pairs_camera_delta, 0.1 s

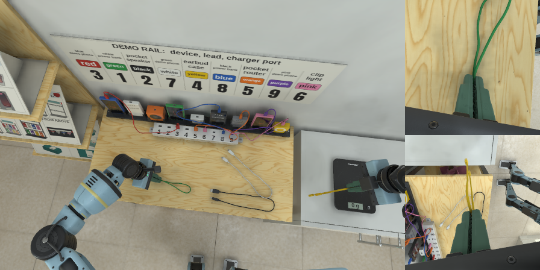R 443 155 767, -20 33 92, 12 94 -31, 2. L -187 186 1090, 40 37 84, -24 92 -30, 2. Base. Camera 1123, 0 -30 -95

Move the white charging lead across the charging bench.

R: position x=+0 y=+0 z=+0 grip=-2 | L: position x=+5 y=+3 z=+9 rotation rx=+0.5 ry=+0.0 rz=+0.0 grip=+20 | base forward=+0 left=+0 turn_left=+0.0
